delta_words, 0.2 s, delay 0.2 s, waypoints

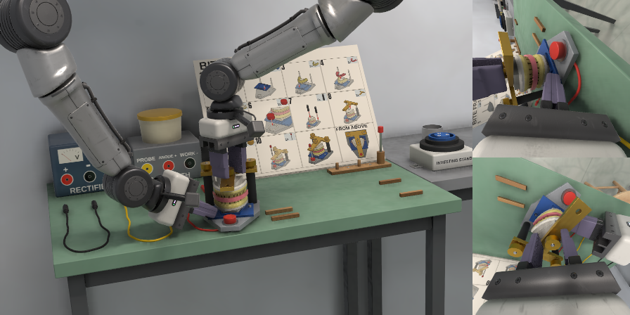R -38 384 1340, 0 100 0, -72 0 -70, 34. L -85 456 1312, 76 48 44, -41 88 -24, 0. Base. Camera 1337, -2 26 96, 100 6 0

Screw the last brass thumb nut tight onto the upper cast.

R right 2 up 15 tipaway 0 L up 4 near 1 tipleft 1 B500500500
